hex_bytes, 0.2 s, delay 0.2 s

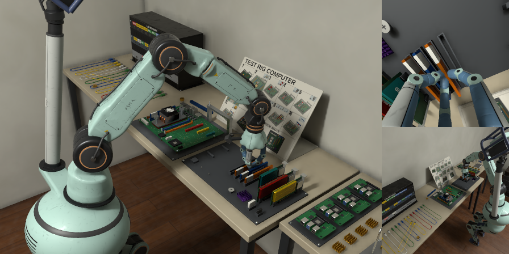R 222 856 1141, 0 100 0, 41 0 91, 4, tips 0 -10 145, 12 7 146, -6 2 146. Base. Camera 891, 0 52 85, 100 0 0

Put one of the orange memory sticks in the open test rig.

7F97FD7D0800800800F488008008007FD80B7F480D80D801800800800
